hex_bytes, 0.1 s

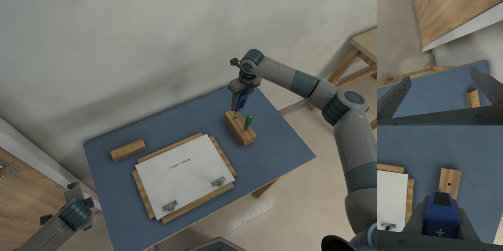R 236 859 638, 0 100 -1, 90 0 44, 42. L -401 911 211, -34 88 34, -37 -46 81, 128. Base. Camera 1086, 1 85 52, 100 -1 0

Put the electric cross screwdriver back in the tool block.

8238567FD800800800C04800800800800800800000800800800
